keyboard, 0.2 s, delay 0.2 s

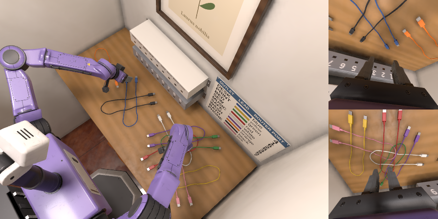R 88 1047 283, 8 99 7, -63 0 78, 26. L -186 1054 652, 31 87 38, -77 0 64, 51. Base. Camera 1220, 1 91 40, 100 -1 0

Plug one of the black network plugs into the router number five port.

L> a4 f15 w10 q8 x7
